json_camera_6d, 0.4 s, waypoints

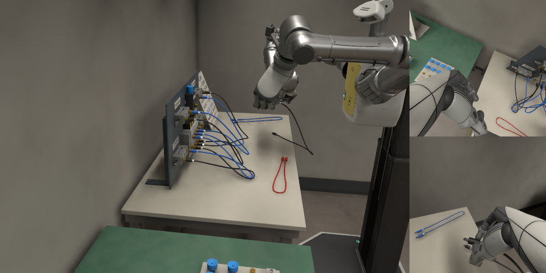R 383 -173 1859, -37 62 69, 75 -25 62, 0, tips 18 39 122, 20 62 123, 7 49 66, -11 47 59. L 193 -110 1070, 25 35 90, 67 -74 10, 12, tips 16 -31 122, 18 -71 124, 7 -47 80, -11 -43 71. Base. Camera 759, 0 -93 -37
{"right": {"position": [0.383, -0.173, 1.859], "rotation": [-0.553, -0.747, 0.369, 0.745, -0.246, 0.620], "gripper": 0.000, "thumb": [0.018, 0.039, 0.122], "index": [0.020, 0.062, 0.123], "middle": [0.007, 0.049, 0.066], "ring": [-0.011, 0.047, 0.059]}, "left": {"position": [0.193, -0.110, 1.070], "rotation": [-0.699, -0.578, 0.421, 0.670, -0.735, 0.103], "gripper": 0.012, "thumb": [0.016, -0.031, 0.122], "index": [0.018, -0.071, 0.124], "middle": [0.007, -0.047, 0.080], "ring": [-0.011, -0.043, 0.071]}, "base": [0.000, 0.000, 0.000]}

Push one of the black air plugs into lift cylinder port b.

{"right": {"position": [0.383, -0.173, 1.860], "rotation": [-0.554, -0.746, 0.370, 0.745, -0.246, 0.620], "gripper": 0.000, "thumb": [0.020, 0.052, 0.117], "index": [0.021, 0.051, 0.117], "middle": [0.007, 0.049, 0.067], "ring": [-0.011, 0.046, 0.060]}, "left": {"position": [0.193, -0.110, 1.070], "rotation": [-0.699, -0.578, 0.421, 0.670, -0.735, 0.103], "gripper": 0.012, "thumb": [0.017, -0.031, 0.122], "index": [0.018, -0.070, 0.124], "middle": [0.006, -0.047, 0.079], "ring": [-0.011, -0.043, 0.071]}, "base": [0.000, 0.000, 0.000]}
